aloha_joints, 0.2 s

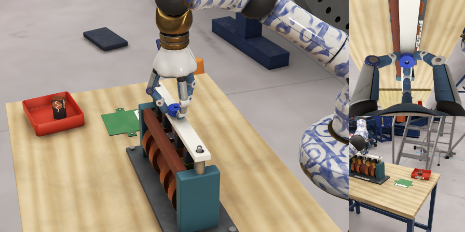R joints -146 -58 -87 70 -60 103 -112, 574 46 221, -1 0 -100, -88 47 1, 31, tips 0 -23 146, 20 11 146, -21 12 146. Torso joints 495. Camera 897 1100 832, -25 -83 -50, -95 30 -1
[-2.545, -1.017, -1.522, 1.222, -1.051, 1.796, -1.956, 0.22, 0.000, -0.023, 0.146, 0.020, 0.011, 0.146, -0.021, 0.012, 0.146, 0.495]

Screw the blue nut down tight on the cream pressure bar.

[-2.544, -0.979, -1.577, 1.220, -0.999, 1.761, -1.586, 0.12, 0.000, -0.015, 0.142, 0.007, 0.005, 0.140, -0.008, 0.004, 0.140, 0.496]
